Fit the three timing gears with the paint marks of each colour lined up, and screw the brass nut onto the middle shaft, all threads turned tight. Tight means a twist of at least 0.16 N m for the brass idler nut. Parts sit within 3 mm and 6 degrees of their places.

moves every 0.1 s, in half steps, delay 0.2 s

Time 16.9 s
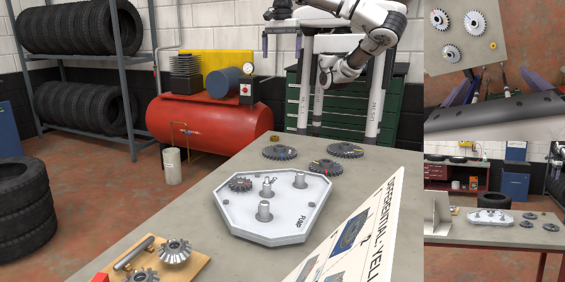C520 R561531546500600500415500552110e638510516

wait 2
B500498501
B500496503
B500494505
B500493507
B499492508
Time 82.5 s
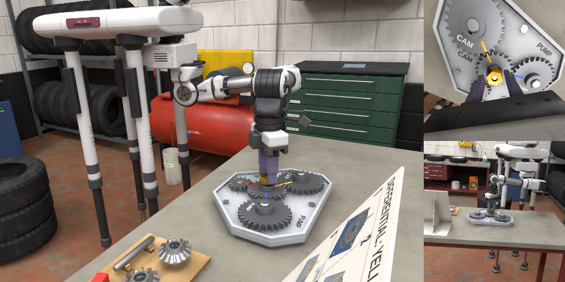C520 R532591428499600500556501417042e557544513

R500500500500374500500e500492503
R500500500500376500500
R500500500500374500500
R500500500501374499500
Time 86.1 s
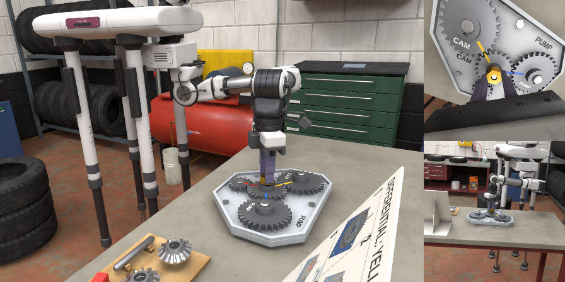C520 R531592428499600500484500401029e557547513

R506500500500624500500
R506500500499626501500
R506500500499626501500
R506500500497624500500
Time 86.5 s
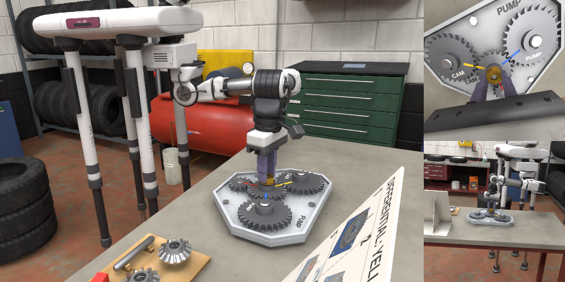C520 R531592428500600501414500449029e557548512

R504500498497622500500
R504500498499586501500
R503500500500540500500
hold
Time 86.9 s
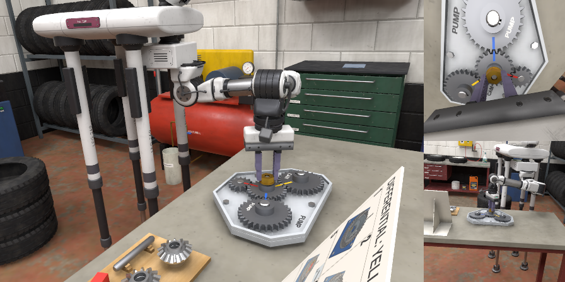C520 R532592428500600501401500514029e557550512

hold
R503500500500498500513
hold
hold
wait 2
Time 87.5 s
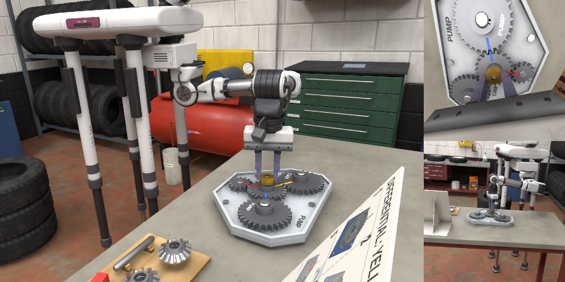C520 R532592428500600501402500517029e557550512

hold
R499500499500496500500
R499500499500462500500
R500500500500414500500
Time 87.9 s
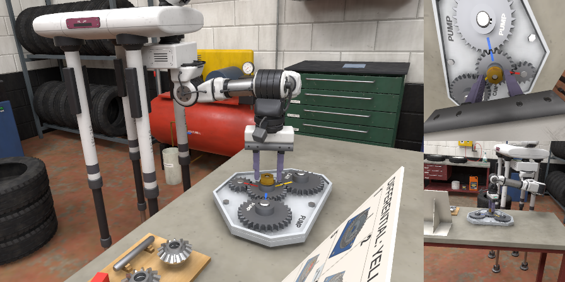C520 R532592428500600501401500517042e557550512

R500500500500384500500e502498504
R500500500500376500500
R499500499500374500500
R500500500500374500500
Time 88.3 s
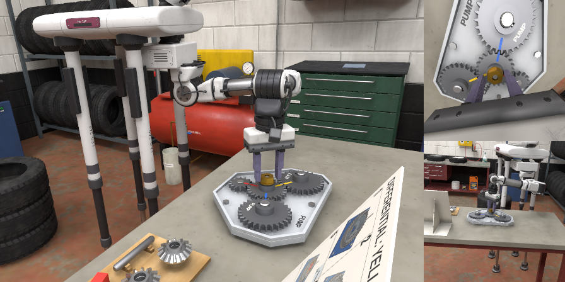C520 R532592428500600500414500449042e557549512

R500500500500374500500
R500500500500374500500e500492503
R500500500500374500500
R500500500500376500500
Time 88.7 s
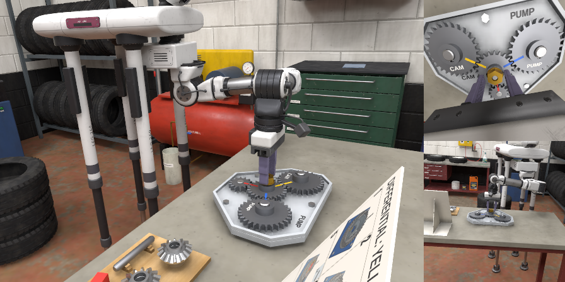C520 R532592428500600500484500401042e557546513

R500500500500376500500
R500500500500374500500
R500500500500374500500e500492503
R500500500500374500500
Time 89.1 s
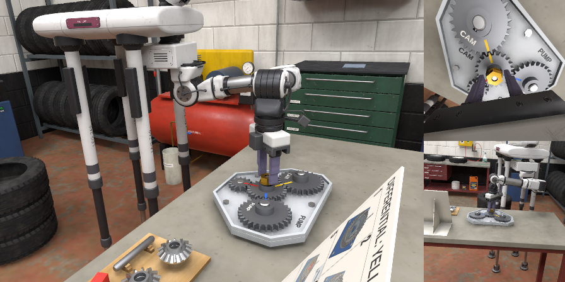C520 R532592428500600500556500417042e557544513

R500500500500376500500
R500500500500376500500
R500498500500374500500
R500500500500374500500
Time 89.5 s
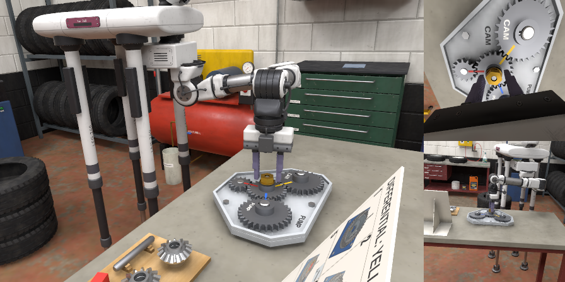C520 R532592428500600500599500490042e557541514

R500500500500374500500
R500500500500374500500
R500500500500374500500e497486503
R501500501500376500500
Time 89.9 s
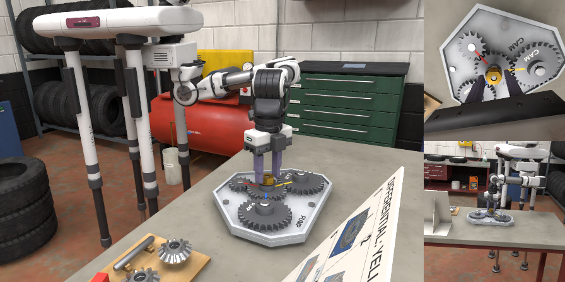C520 R532592428500600500571500570042e556537514

R501500501500376500500
R500500500500378500460
R499498499500414500460
R500500500500460500460
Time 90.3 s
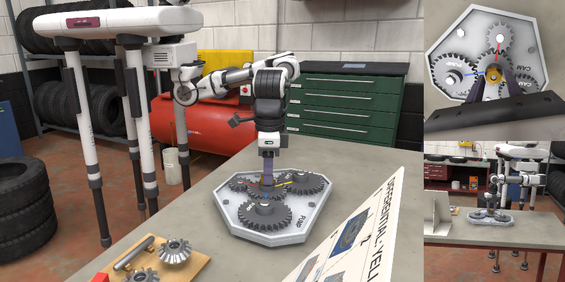C520 R532592428500600500482500598042e555533515

R500500500501490501462
hold
hold
R500500500500504500500
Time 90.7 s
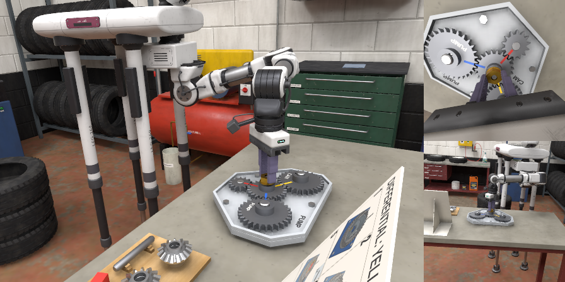C520 R532592428500600500465500594029e555532515

R500500500500540500500
R500500500500586500500
R500500500500618500500
R500500500500624500500
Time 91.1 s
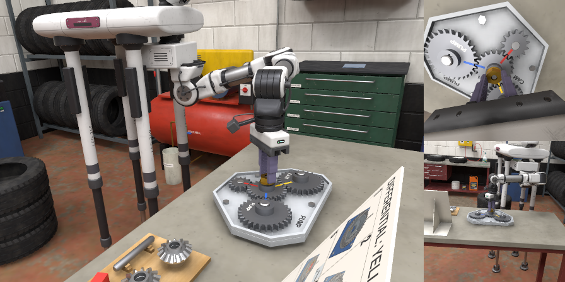C520 R532592428500600500492500600029e555534514

R501500501500626500500
R500500503500626500500
R500500503500626500500
R500500503499624501500
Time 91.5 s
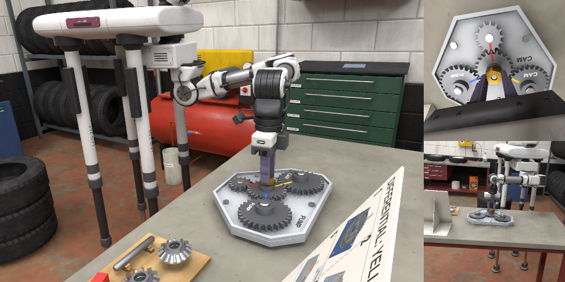C520 R532592427500600500571500570029e556538514

R500500503499626501500
R502500504500626500500
R502500504500626500500
R503500503500624500500
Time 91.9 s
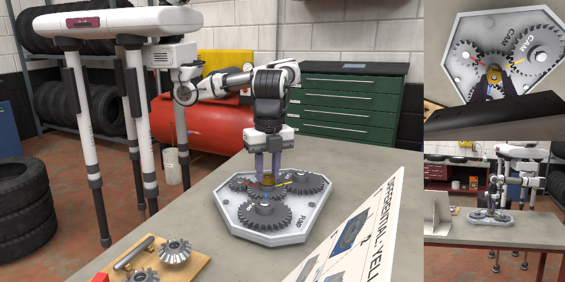C520 R531592427500600500600500502029e557541514

R503500503500624500500e503522497
R503500503500626500500
R503500503500626500500
R503500503500626500500
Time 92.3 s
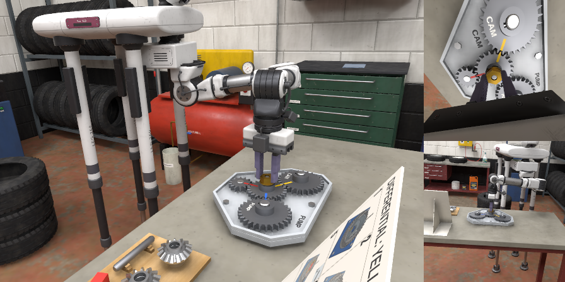C520 R531592427500600500557500418029e557545513

R504500501500624500500
R504500501500624500500
R504500501500624500500
R504500501500626500500
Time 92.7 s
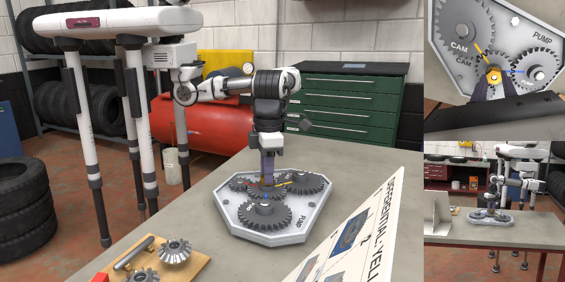C520 R531592428500600500474500403029e557547513

R504500501500626500500
R504500501499626501500
R503500500499624501500
R503500500500622500500
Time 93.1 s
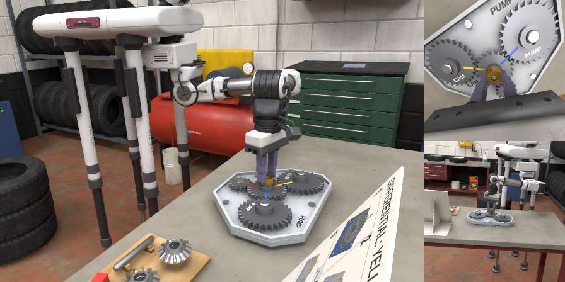C520 R531592428500600500414500448029e557549512

R503500500500586500500
R503500500500540500500
hold
hold
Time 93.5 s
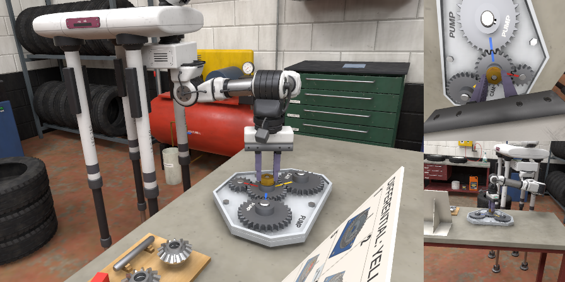C520 R531592428500600500401500516029e557550512

R503500500500500500513
hold
hold
hold
R500500500500496500500
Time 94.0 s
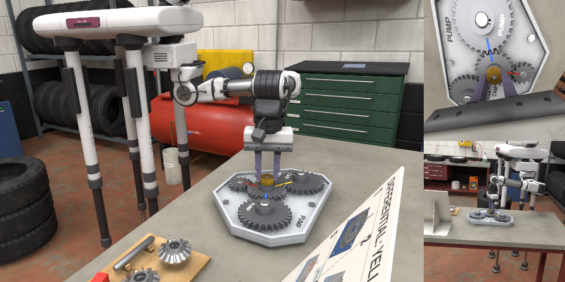C520 R532592428500600500402500518036e557550512

R499500499500462500500e500504500
R499500499500416500500
R500500500500388500500
R500500500500380500500
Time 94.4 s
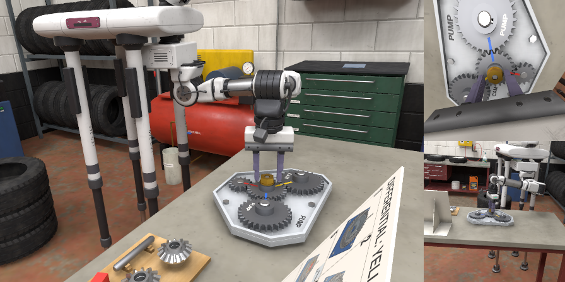C520 R532592428500600500400500501042e557550512

R500500500500380500500
R500500500500380500500
R500500500500380500500e502498504
R500500500500380500500
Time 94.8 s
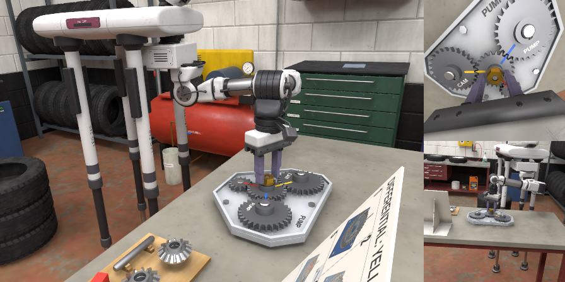C520 R532592428500600500440500420042e557548513

R500500500500380500500
R500500500500380500500
R500500500500380500500
R500500500499380501500
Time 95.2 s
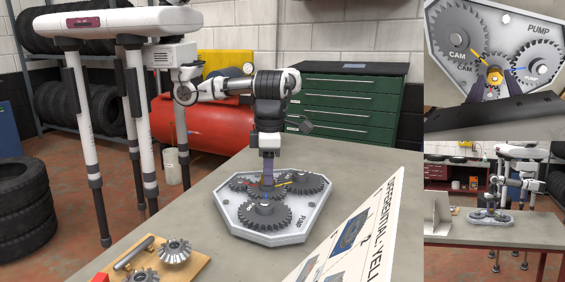C520 R532592428500600500519500402042e557546513

R500500500500378500500
R500500500500378500500
R500500500500380500500e499490501
R500500500500380500500
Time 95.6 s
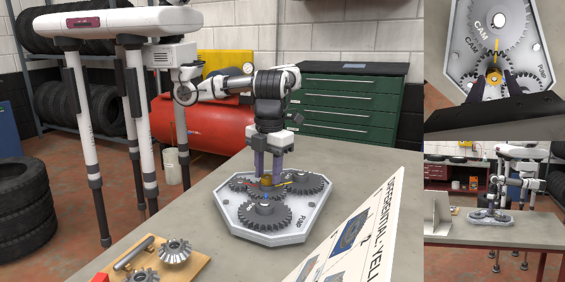C520 R532592428500600500586500449042e557543513

R500500500500380500500
R500498500500380500500
R500500500500380500500
R500500500500382500460
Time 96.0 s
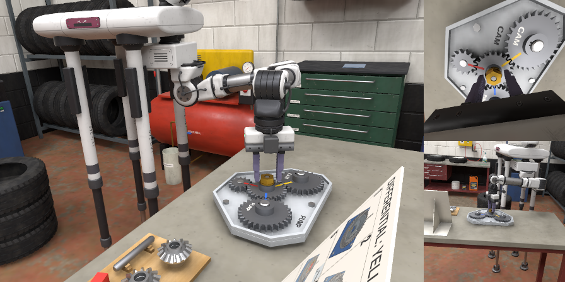C520 R532592428500600500596500529042e557540514

R500500500500418500460
R500500500500462500460
hold
R500500500500500500460
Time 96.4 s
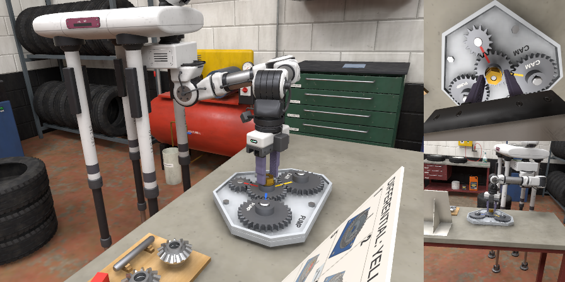C520 R532592428500600500565500576042e556538514

hold
R501500501500504500500
R501500501500536500500
R501500501500578500500
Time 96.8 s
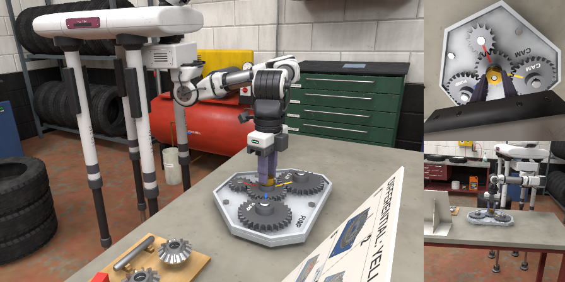C520 R532592427500600500564500577029e556538514

R501500501500606500500e506524500
R501500501500616500500
R501500501500616500500
R503500503500616500500
